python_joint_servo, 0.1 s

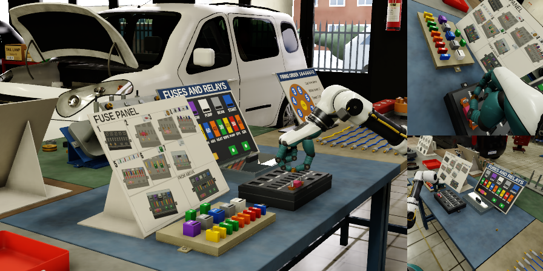R joints 25 7 97 5 -80 6, 572 -278 90, 8 2 -100, 99 -10 8, 3, tips 18 33 107, 18 57 108, 6 45 63, -10 42 56, -22 41 51. Torso joints 398. Base. Camera 1089 1041 457, -21 -96 -19, -98 21 1
arm.servo_j([0.435, 0.129, 1.689, 0.080, -1.388, 0.113])
arm.gripper.move(0.003)
arm.move_thumb(0.018, 0.033, 0.107)
arm.move_index(0.018, 0.057, 0.108)
arm.move_middle(0.006, 0.045, 0.063)
arm.move_ring(-0.010, 0.042, 0.056)
arm.move_little(-0.022, 0.041, 0.051)
torso.move(0.398)
base.move(0.000, 0.000, 0.000)

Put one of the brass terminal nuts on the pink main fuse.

arm.servo_j([0.419, 0.113, 1.657, 0.062, -1.338, 0.111])
arm.gripper.move(0.000)
arm.move_thumb(0.018, 0.039, 0.104)
arm.move_index(0.020, 0.050, 0.105)
arm.move_ring(-0.011, 0.042, 0.056)
arm.move_little(-0.021, 0.041, 0.051)
